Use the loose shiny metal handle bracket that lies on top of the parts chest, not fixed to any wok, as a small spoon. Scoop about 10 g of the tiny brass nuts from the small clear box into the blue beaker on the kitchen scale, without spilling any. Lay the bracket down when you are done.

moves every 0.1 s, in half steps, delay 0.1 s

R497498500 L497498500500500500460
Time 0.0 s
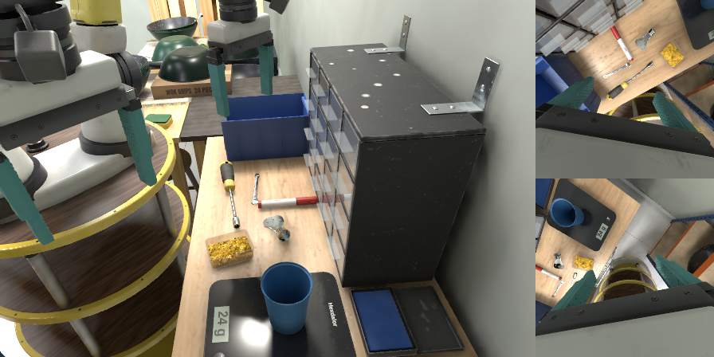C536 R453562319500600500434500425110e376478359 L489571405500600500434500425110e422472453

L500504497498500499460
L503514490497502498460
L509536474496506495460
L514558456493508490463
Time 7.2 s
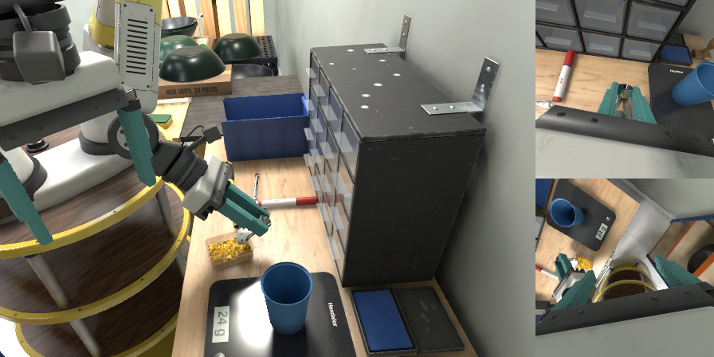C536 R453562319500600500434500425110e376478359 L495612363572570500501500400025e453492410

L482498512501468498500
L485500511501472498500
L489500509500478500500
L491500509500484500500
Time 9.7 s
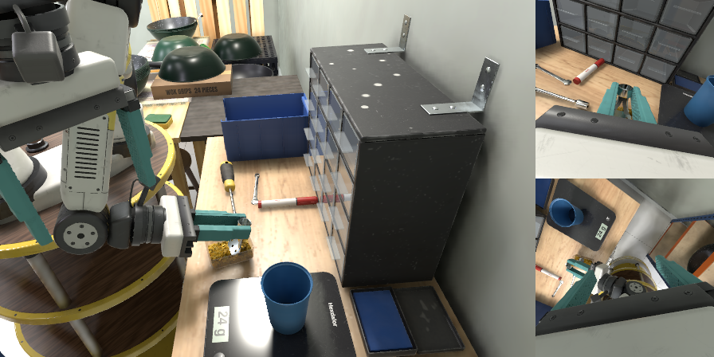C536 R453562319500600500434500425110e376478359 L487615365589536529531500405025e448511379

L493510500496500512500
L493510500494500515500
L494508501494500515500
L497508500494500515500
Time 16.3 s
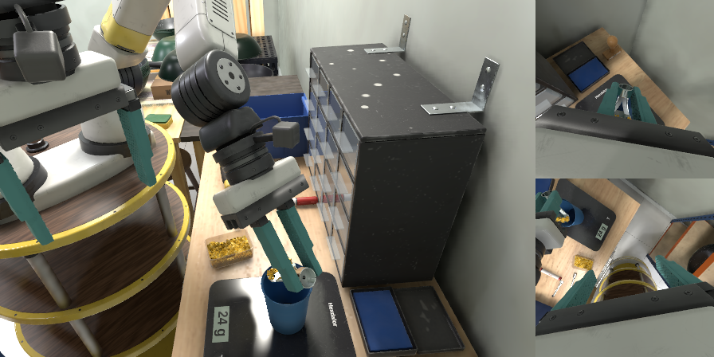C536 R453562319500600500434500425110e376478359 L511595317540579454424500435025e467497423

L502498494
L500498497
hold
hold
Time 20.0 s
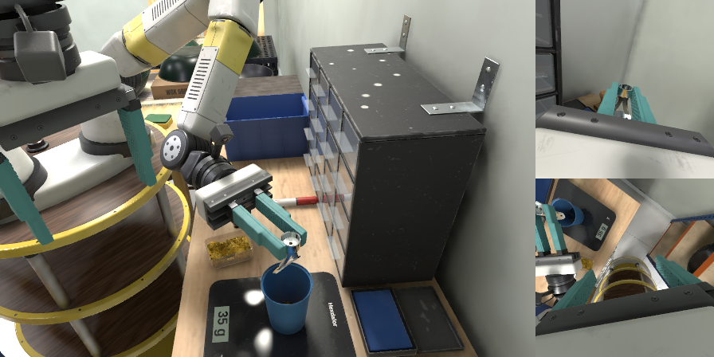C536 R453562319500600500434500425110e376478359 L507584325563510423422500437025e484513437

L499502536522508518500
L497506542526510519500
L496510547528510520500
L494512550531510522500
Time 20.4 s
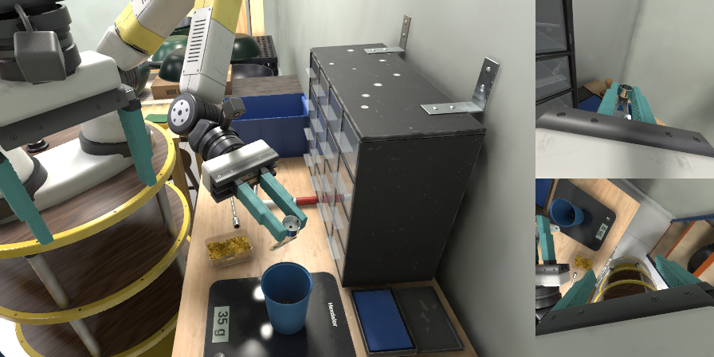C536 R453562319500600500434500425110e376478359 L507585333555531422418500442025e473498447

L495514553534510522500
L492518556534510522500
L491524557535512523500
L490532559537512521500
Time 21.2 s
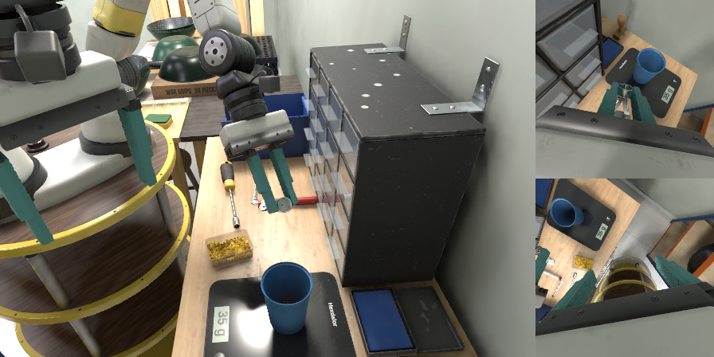C536 R453562319500600500434500425110e376478359 L505598357527578444410500456025e451482447

L488554548528508513500
L490554542525506510500
L492552536520506509500
L493548527515504506500
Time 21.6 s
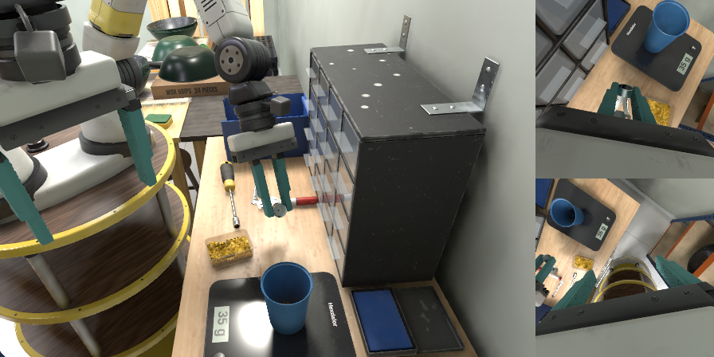C536 R453562319500600500434500425110e376478359 L502610366517590459408500461025e453484439

L495544521512504504500
L494540515510502503500
L496536509508500503500
L498530503504500501500
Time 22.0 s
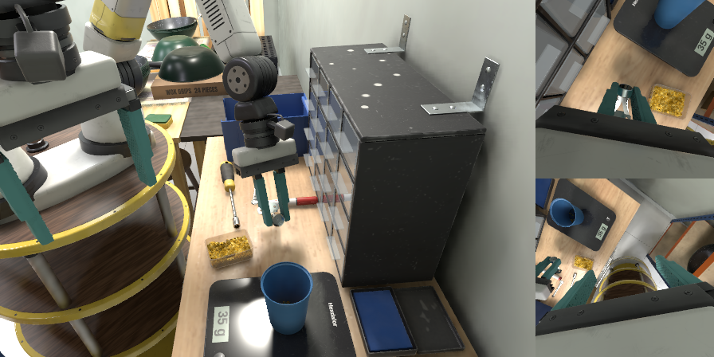C536 R453562319500600500434500425110e376478359 L502620370513594467407500463025e457487433

L499526502504500501500
L499520502
L497518500502500501500
L499516502502500501500
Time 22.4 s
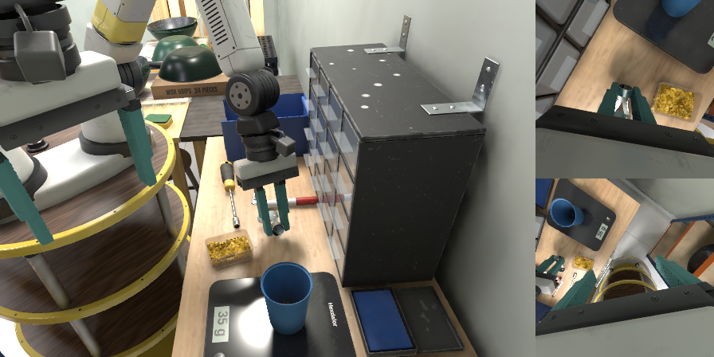C536 R453562319500600500434500425110e376478359 L502625370512594470407500463025e460489430

L499512502502500501500
L497506500
L497504500503500500500
hold
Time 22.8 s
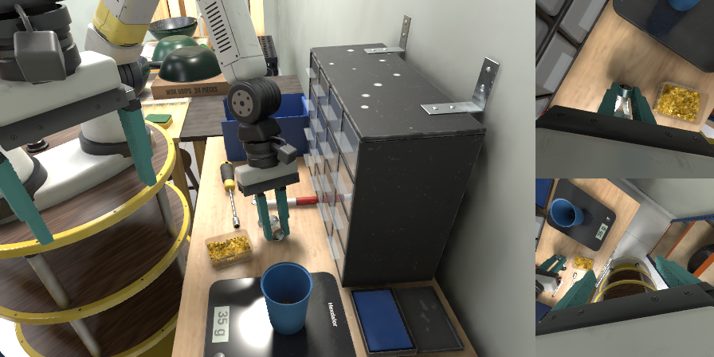C536 R453562319500600500434500425110e376478359 L502628371511595471407500463025e461491428

L498498499500500500500
hold
L499498502
L499498502500500500528
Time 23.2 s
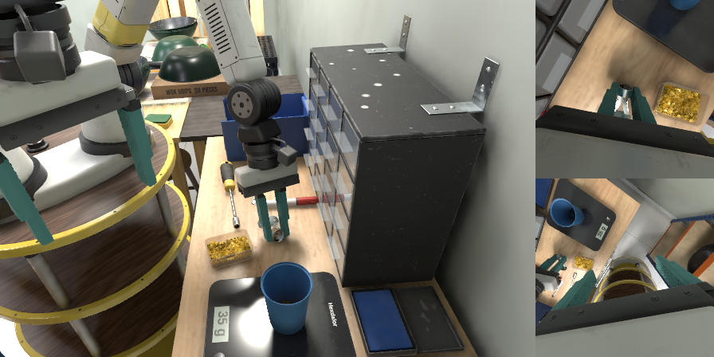C536 R453562319500600500434500425110e376478359 L502628370511595471407500463025e461491428

hold
hold
hold
hold
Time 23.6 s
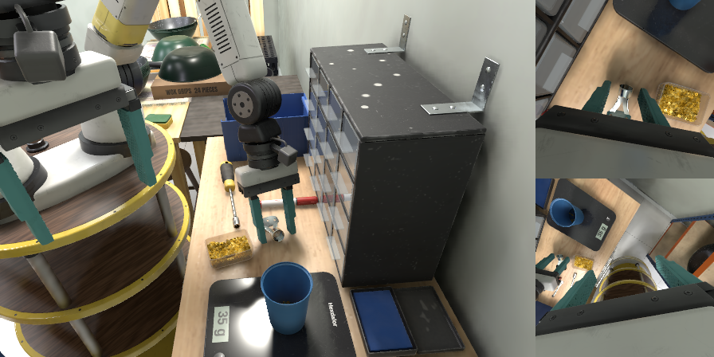C536 R453562319500600500434500425110e376478359 L502628370511595471407500463053e461491428

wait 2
L497492500
L497482500
L499466502
L497452500
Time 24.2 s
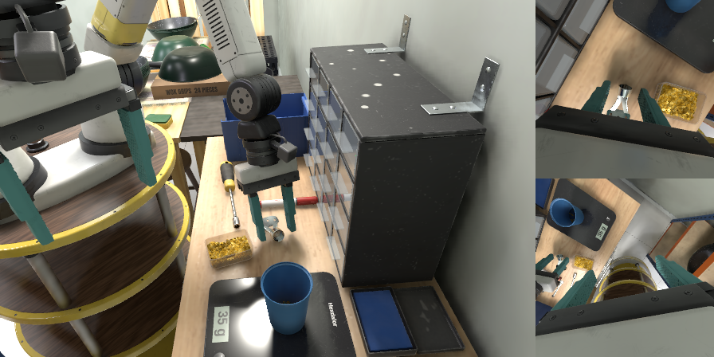C536 R453562319500600500434500425110e376478359 L502624371511595471407500463053e458489429

L492438501
L483430503
L472428505
L462432505
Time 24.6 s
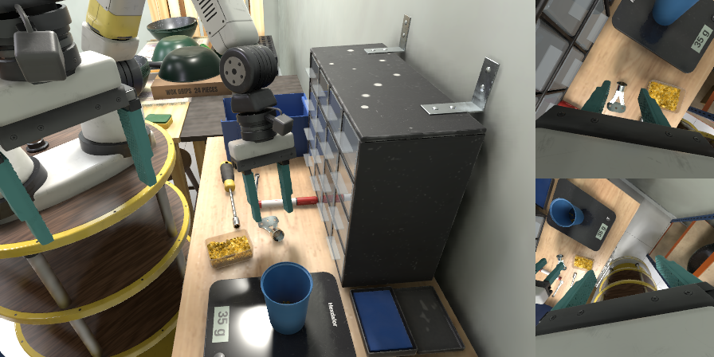C536 R453562319500600500434500425110e376478359 L498610371511595471407500463053e448481435

L458446504
L458462504
L468478504
L480488503
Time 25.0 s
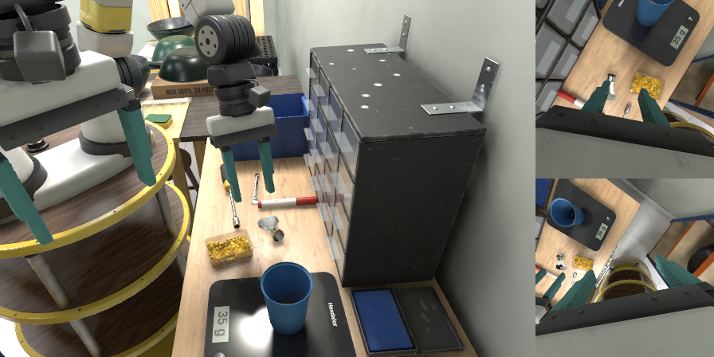C536 R453562319500600500434500425110e376478359 L490601372511595471407500463053e438477440

L490496503
hold
L497498500
hold
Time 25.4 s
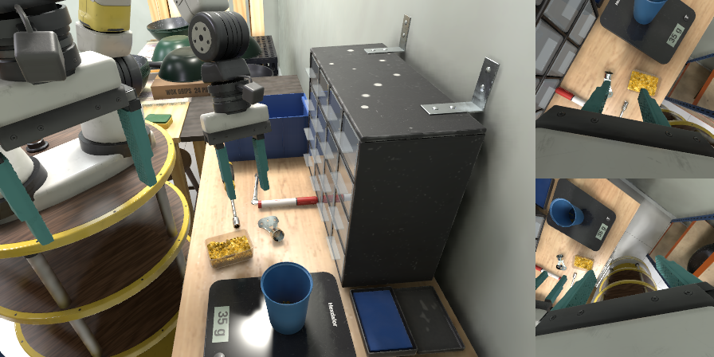C536 R453562319500600500434500425110e376478359 L489601372511595471407500463053e437476440

hold
hold
hold
hold
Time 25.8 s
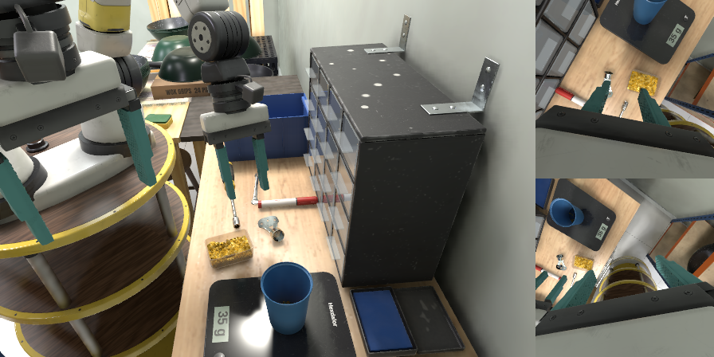C536 R453562319500600500434500425110e376478359 L489601372511595471407500463053e437476440

hold
hold
hold
hold
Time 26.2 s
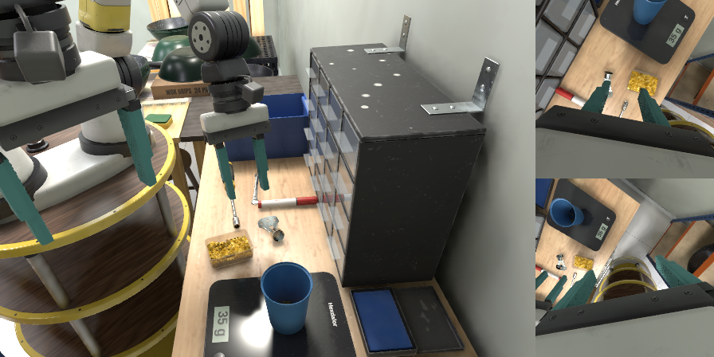C536 R453562319500600500434500425110e376478359 L489601372511595471407500463053e437476440

done
